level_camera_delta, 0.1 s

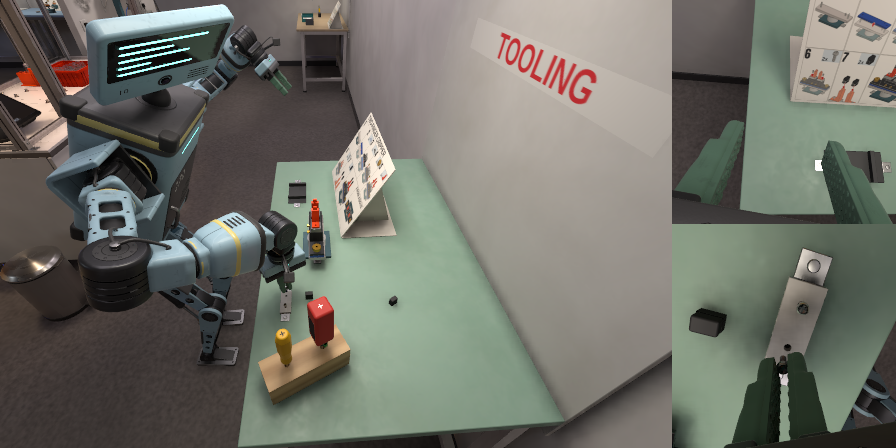R -129 694 529, 0 100 -1, -83 0 -56, 8. L -185 403 1236, 65 76 -6, -9 0 -100, 58. Base. Camera 1590, 1 66 75, 100 -1 0

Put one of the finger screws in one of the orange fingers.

R511464523500509500492 L500500500 B500500500
